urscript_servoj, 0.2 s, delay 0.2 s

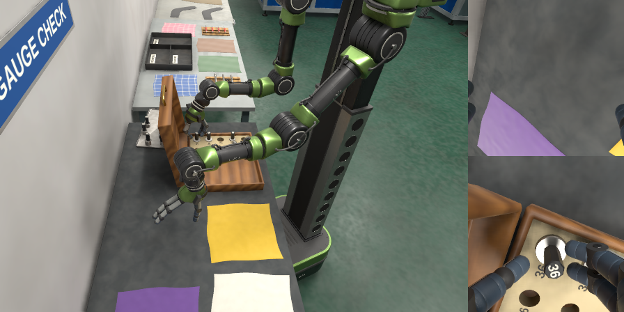R joints 7 -8 105 9 -59 163, 474 -257 63, -2 -3 -100, -99 -13 3, 33, tips 0 -24 145, 12 26 147, -12 26 146. L joints 0 37 56 0 -104 0, 727 221 135, 48 0 -88, -88 0 -48, 126, tips 0 75 145, 12 -74 147, -12 -74 147. Torso joints 781. Base. Camera 919 875 1015, -38 -65 -66, -89 45 7
servoj([0.1185, -0.1420, 1.8295, 0.1548, -1.0298, 2.8515]) # right
rq_move(188) # right
set_thumb([0.000, -0.024, 0.145]) # right
set_index([0.012, 0.026, 0.147]) # right
set_middle([-0.012, 0.026, 0.146]) # right
servoj([-0.0001, 0.6454, 0.9771, 0.0001, -1.8203, 0.0003]) # left
rq_move(0) # left
set_thumb([0.000, 0.075, 0.145]) # left
set_index([0.012, -0.074, 0.147]) # left
set_middle([-0.012, -0.074, 0.147]) # left
set_torso([0.781])
set_base([0.000, 0.000, 0.0000])

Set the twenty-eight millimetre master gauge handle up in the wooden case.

servoj([0.1201, -0.1413, 1.8557, 0.1532, -1.0568, 2.8548]) # right
rq_move(192) # right
set_index([0.012, 0.024, 0.146]) # right
set_middle([-0.012, 0.024, 0.146]) # right
set_base([0.000, 0.000, -0.0004])
